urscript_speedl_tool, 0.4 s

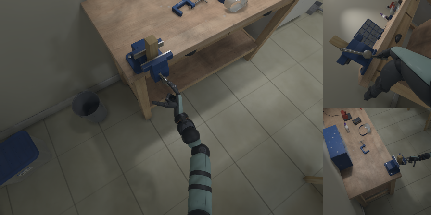R -3 663 332, -88 -5 47, 47 6 88, 96, tips 15 -12 123, 27 112 121, 5 119 121, -11 40 66, -27 38 59. Base. Camera 1541, 0 93 36, 100 0 0

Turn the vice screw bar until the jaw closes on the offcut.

speedl(in_tool([0.125, -0.132, 0.082, 0.00, 0.00, 0.00]), a=5)
rq_move(0)
set_thumb([0.000, 0.000, 0.000])
set_index([-0.001, -0.015, 0.005])
set_middle([0.000, -0.028, 0.010])
set_ring([0.000, 0.000, 0.000])
set_little([0.000, 0.000, 0.000])
set_base([0.000, -0.001, -0.002])
